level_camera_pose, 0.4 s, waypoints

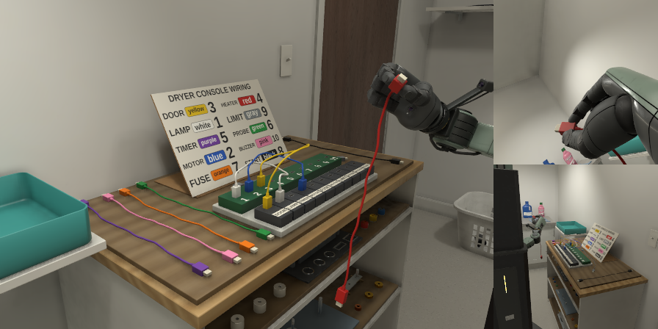R 235 87 638, -43 -12 -89, -75 -51 43, 2, tips 21 41 148, 23 71 150, 8 54 76, -13 51 67. Base. Camera 1267, 0 32 95, 100 0 0
R559522410457488411425449543002t500500500i500500500m500500500r500500500 B500500500

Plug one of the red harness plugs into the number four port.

R559522410457488411425449543000t505533486i504467485r500499501 B509500500
